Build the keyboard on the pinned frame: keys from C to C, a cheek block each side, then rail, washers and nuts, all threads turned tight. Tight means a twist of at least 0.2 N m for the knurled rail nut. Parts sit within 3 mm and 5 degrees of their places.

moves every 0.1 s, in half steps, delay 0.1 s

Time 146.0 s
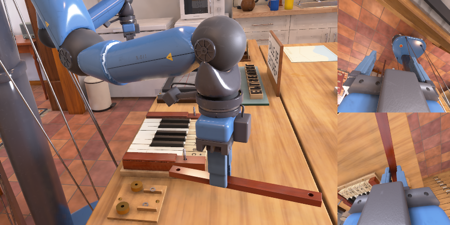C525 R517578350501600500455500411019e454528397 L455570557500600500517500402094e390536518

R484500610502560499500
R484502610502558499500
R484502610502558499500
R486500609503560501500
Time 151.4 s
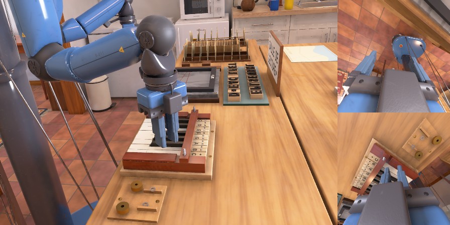C525 R493580382500600501423500436022e425537420 L455570557500600500517500402094e390536518

R469528431498432501500
R480542452498434501500
R490544472498446501500
R496532489498466501500
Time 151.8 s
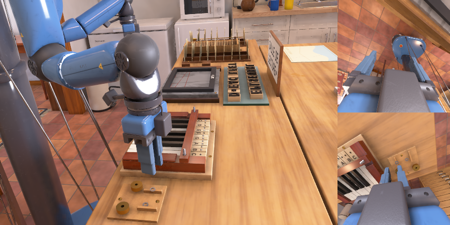C525 R485586367500600500465500407022e426537419 L455570557500600500517500402094e390536518

R499518496500482500500
R498508501
hold
hold
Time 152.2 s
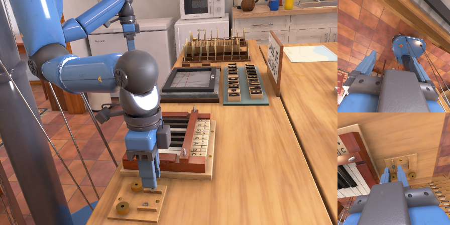C525 R485591366500600500481500402022e426537419 L455570557500600500517500402094e390536518

hold
R500506500
R500514500
R500520500497502499500
R501522502
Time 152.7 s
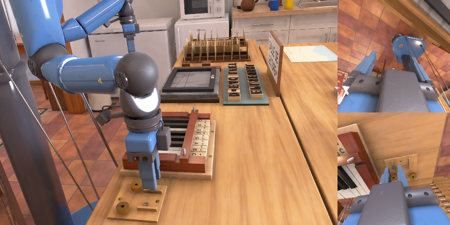C525 R485592366500600500481500402022e426537419 L455570557500600500517500402094e390536518

R501518502500500500500
R500514500
hold
hold
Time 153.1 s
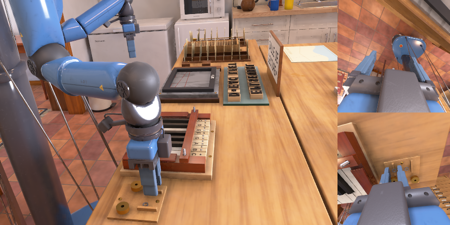C525 R485596366500600500480500402022e425537419 L455570557500600500517500402094e390536518

R500500500500500500487
hold
hold
hold
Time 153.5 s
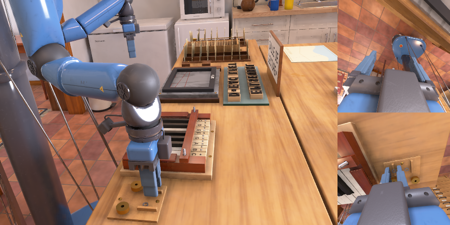C525 R485597366500600500480500402013e425537419 L455570557500600500517500402094e390536518

R499498498
R499488498
R500476500
R501456502
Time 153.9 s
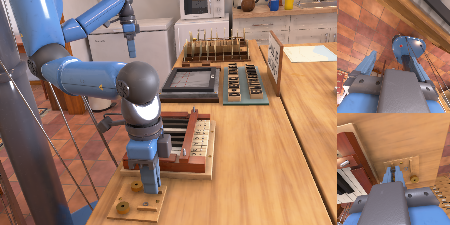C525 R485595366500600500480500402011e425537419 L455570557500600500517500402094e390536518

R503438508
R511436530
R520446555
R528468577
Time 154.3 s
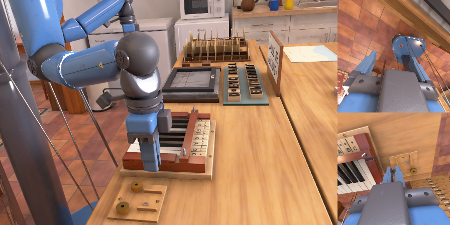C525 R487583370500600499480499402011e425537419 L455570557500600500517500402094e390536518

R535488592
R538500601
R539502603
R539502603
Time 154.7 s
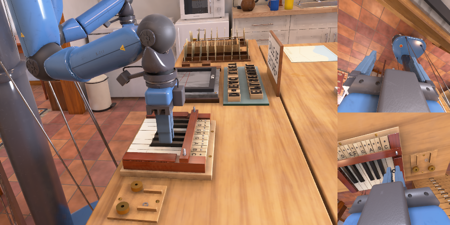C525 R495580390500600499480499402011e423537421 L455570557500600500517500402094e390536518

R539500603
R542500604
R541502602
R536502593
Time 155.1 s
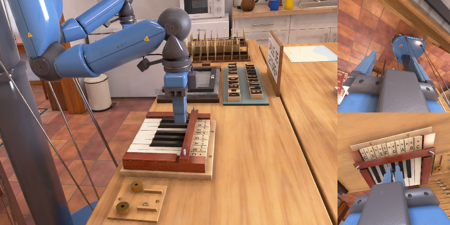C525 R504580413500600499480499402011e425537421 L455570557500600500517500402094e390536518

R531500580
R524500561
R518502544
R515502535
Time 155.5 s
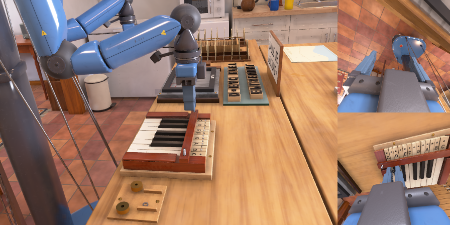C525 R510580428500600499480499402011e431537421 L455570557500600500517500402094e390536518

R512502532
R509506526
R507508521
R504506511
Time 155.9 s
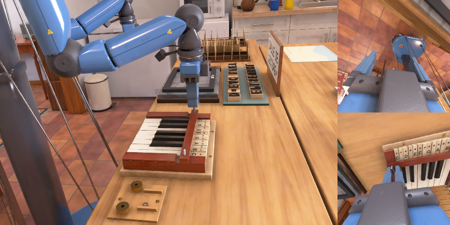C525 R512581435500600499480499402011e435537423 L455570557500600500517500402094e390536518

hold
hold
hold
R499504498502498499500
R500510500
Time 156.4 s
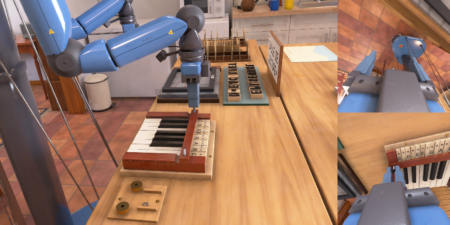C525 R513582436500600500480500402011e435537423 L455570557500600500517500402094e390536518

R500512500
R500512500
R500516500
R500518500
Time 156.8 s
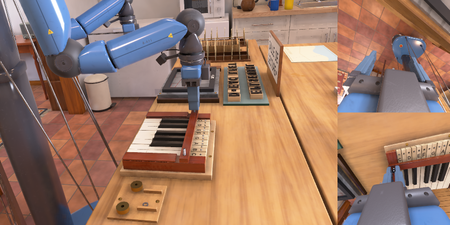C525 R513584436500600500481500402011e435537423 L455570557500600500517500402094e390536518

hold
R500502500
R500500500
hold
R500500500500500500505
hold
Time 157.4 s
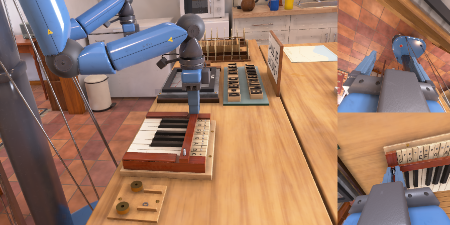C525 R513587436500600500481500402011e434537423 L455570557500600500517500402094e390536518

hold
hold
R500498500
R500488500
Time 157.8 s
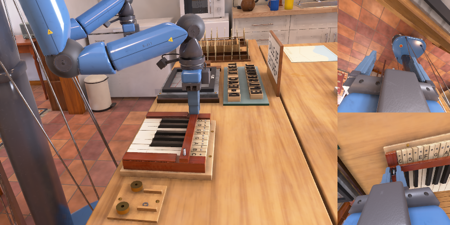C525 R513587436500600500481500402016e434537423 L455570557500600500517500402094e390536518

R497478497500502500503
R492472484500508500500
R487470469500516500500
R482478456500520500500
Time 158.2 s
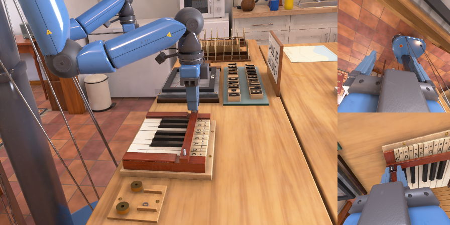C525 R512582433500600500477500403019e434537422 L455570557500600500517500402094e390536518

R478490444500522500500
R473498431500528500500
R468500418500534500500
R464500407498540501500
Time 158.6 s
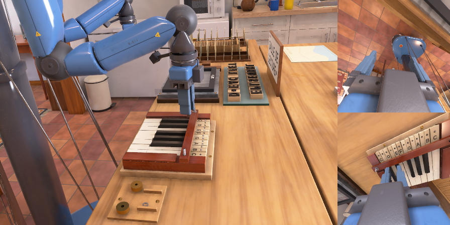C525 R506580420501600501458501409019e429537421 L455570557500600500517500402094e390536518

R462500401498542501500
R460500400500544500500
R460500400500544500500
R462500399498544501500
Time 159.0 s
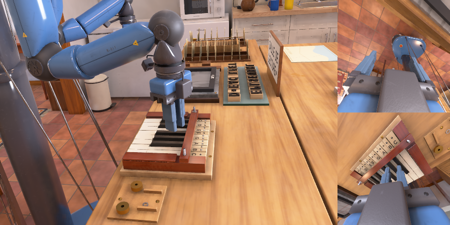C525 R497580399501600501432502427019e423537421 L455570557500600500517500402094e390536518

R461500397498544501500
R461500397499544503500
R462502399499544503500
R465512402498546501500
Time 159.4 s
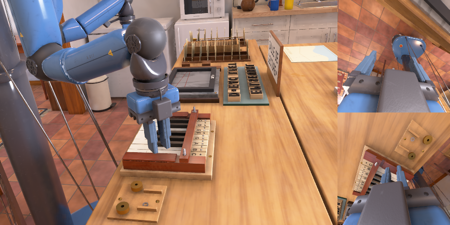C525 R488580377500600501411501454019e423537421 L455570557500600500517500402094e390536518

R468526412498548501500
R476544434498544501500
R484554461498538501500
R493544481498528501500
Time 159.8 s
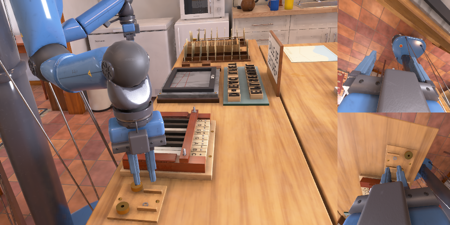C525 R482587360501600501401501486019e427537417 L455570557500600500517500402094e390536518

R498528494498516501500
R500514500
hold
hold
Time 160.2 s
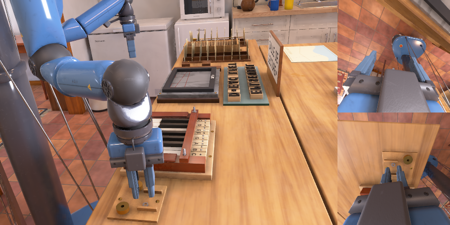C525 R481593359500600501400500496019e427537417 L455570557500600500517500402094e390536518

hold
R502508499
R502516499
R500518500
R498520501500502500500
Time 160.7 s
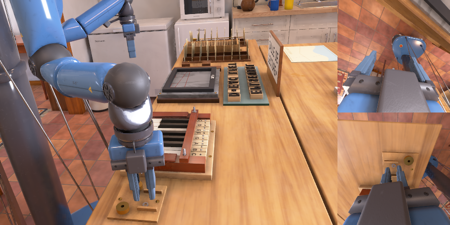C525 R481594359500600500400500496019e427537417 L455570557500600500517500402094e390536518

R498518501
R500514500
hold
R500502500
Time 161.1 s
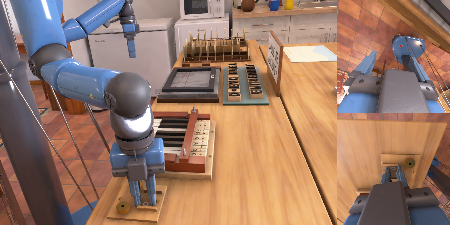C525 R481598359500600500400500497019e427537417 L455570557500600500517500402094e390536518

hold
hold
R500502500500500500490
hold
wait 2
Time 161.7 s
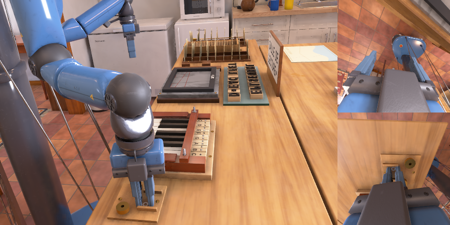C525 R481598359500600500400500497012e427537417 L455570557500600500517500402094e390536518

R502496499
R500486500
R500468500500500500497
R500450500
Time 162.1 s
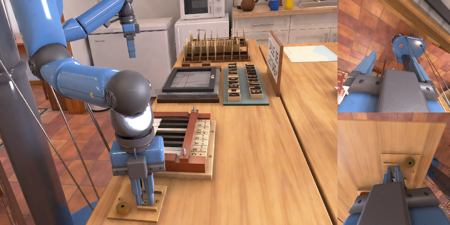C525 R481596359500600500400500497011e427537417 L455570557500600500517500402094e390536518

R507436508500498500500
R516428522500496500500
R531442538500494500500
R548468555500490500500
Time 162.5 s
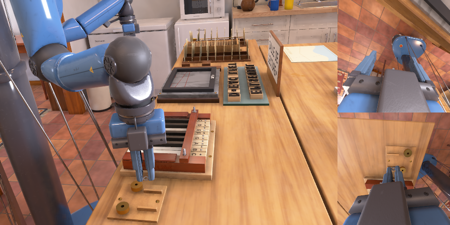C525 R484582362500600500400500495011e427537417 L455570557500600500517500402094e390536518

R555488563502488499500
R551496560502488499500
R542500551500492500500
R531502538500494500500
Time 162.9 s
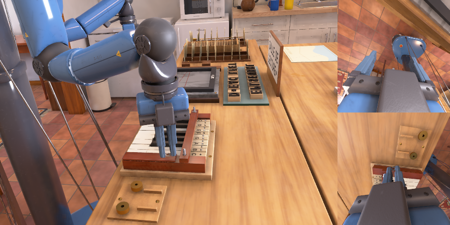C525 R495579375500600500401500487011e429537417 L455570557500600500517500402094e390536518

R525502529502496499500
R524502525502496499500
R521504522500496500500
R515508518500494500500
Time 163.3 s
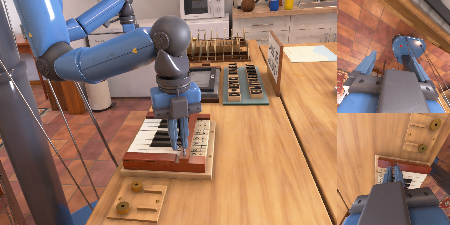C525 R501580381500600500401500483011e431537417 L455570557500600500517500402094e390536518

R509506512
hold
hold
hold
R500500500
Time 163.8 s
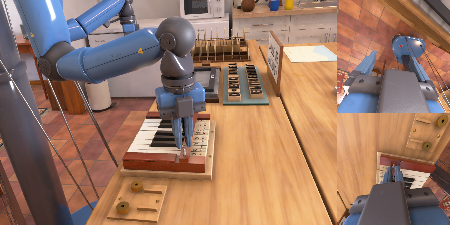C525 R503581383500600500402500481011e432537417 L455570557500600500517500402094e390536518

R500502500
R500504500
R498508501
R498510501
R500510500
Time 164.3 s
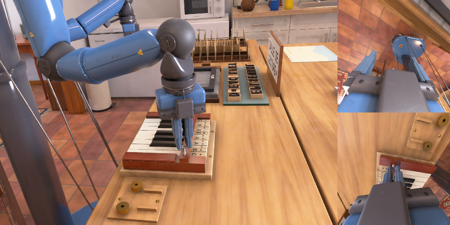C525 R503582383500600500402500481011e431537417 L455570557500600500517500402094e390536518

R500510500
R500512500
R500514500
R500514500
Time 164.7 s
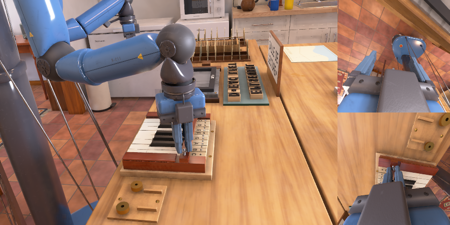C525 R502585383500600500402500481011e431537417 L455570557500600500517500402094e390536518

R500508500
hold
hold
R500500500500500500505
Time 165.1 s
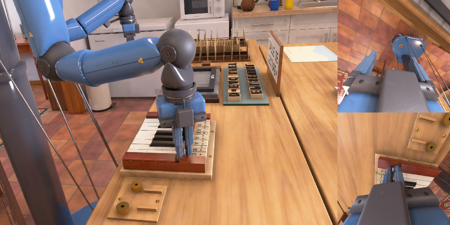C525 R502587383500600500402500481011e431537417 L455570557500600500517500402094e390536518

hold
hold
hold
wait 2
R500496500
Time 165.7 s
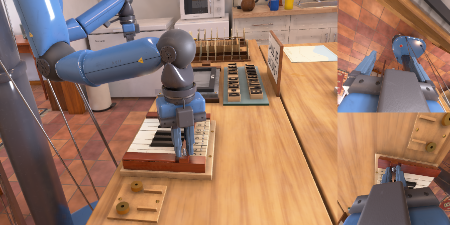C525 R503587383500600500402500481016e431537417 L455570557500600500517500402094e390536518

R500488500
R497478497500496500519
R481470490500490500500
R465470481500484500500
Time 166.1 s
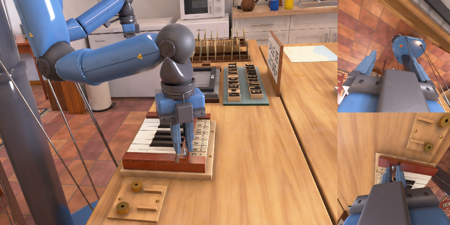C525 R502583383500600500402500479017e431537417 L455570557500600500517500402094e390536518

R455480476500478500500
R446492473500476500500
R437500467500472500500
R431506463500468500500
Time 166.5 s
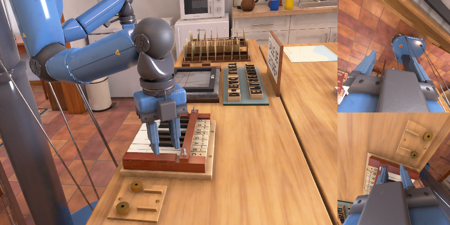C525 R491580377501600500407501463035e426537419 L455570557500600500517500402094e390536518

R436516464498466501500
R444526469498466501500
R461534480499466503500
R479536488501470502500
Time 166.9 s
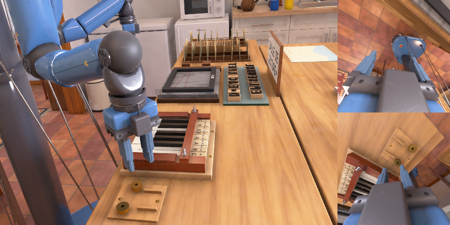C525 R478584370501600500420501441035e420537424 L455570557500600500517500402094e390536518

R490530495500480500500
R497520497498490501500
R499508498498496501500
hold
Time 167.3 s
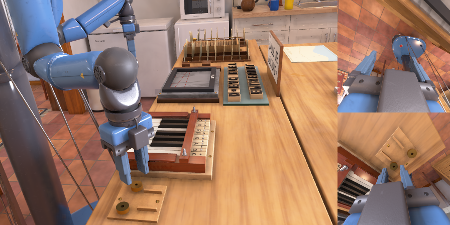C525 R476590369500600500428500430035e419537425 L455570557500600500517500402094e390536518

hold
R500508500
R501516502
R501522502
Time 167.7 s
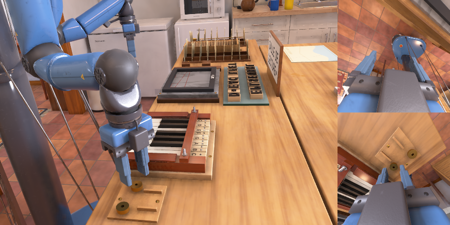C525 R476591369500600500428500430035e419537425 L455570557500600500517500402094e390536518

R500524500
R500520500
R500514500500500500484
R500508500
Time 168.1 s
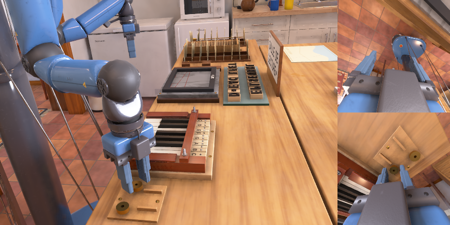C525 R476596369500600500428500430035e419537425 L455570557500600500517500402094e390536518

hold
hold
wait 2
R500498500
R500490500
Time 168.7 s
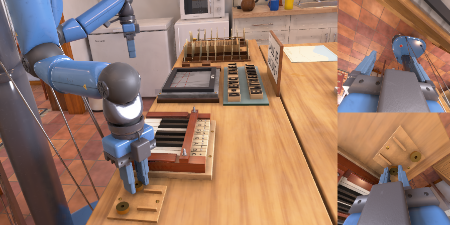C525 R476596369500600500428500430025e419537425 L455570557500600500517500402094e390536518

R500478500
R500458500
R501440502500498500500
R507432514500488500500
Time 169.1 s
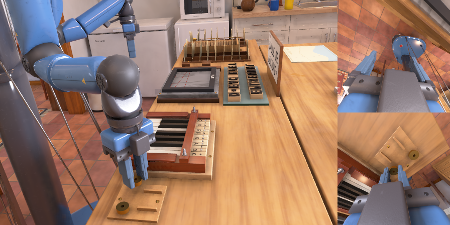C525 R476591369500600500428500430025e419537425 L455570557500600500517500402094e390536518

R515434531500474500500
R527456552500448500500
R538478569501422502500
R544492582501410502500
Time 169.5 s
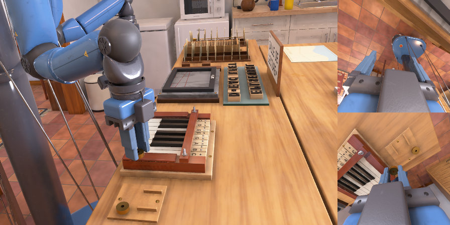C525 R479578376500600499445499416025e418537425 L455570557500600500517500402094e390536518

R546500587502406499500
R547502589502404499500
R549500589500404500500
R549500589500404500500
